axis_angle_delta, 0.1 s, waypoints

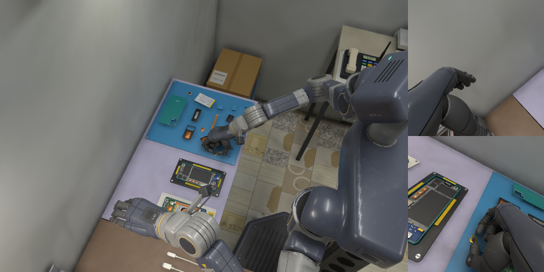R 455 -49 825, -6 27 -96, 98 21 0, 6, tips 17 32 106, 18 62 107, 6 43 74, -10 40 66, -21 39 59. L 453 390 1157, 26 0 -97, -97 0 -26, 96, tips 15 12 123, 21 -106 124, 4 -106 125, -12 -107 122, -28 -104 102. Base. Camera 195 613 2029, 23 -50 -84, -88 -48 4

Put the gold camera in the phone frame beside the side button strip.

right position: -0.1 -0.1 -0.4; rotation: -0.22 0.88 -0.42 0.6; gripper: 0.7; thumb: 0.0 0.0 0.0; index: 0.0 0.0 0.0; middle: -0.1 0.0 0.0; ring: 0.0 0.0 0.0; little: 0.1 0.0 0.0
left position: 0.0 0.0 0.0; rotation: 0.85 -0.48 0.21 0.5
base: 0.0 0.0 0.0
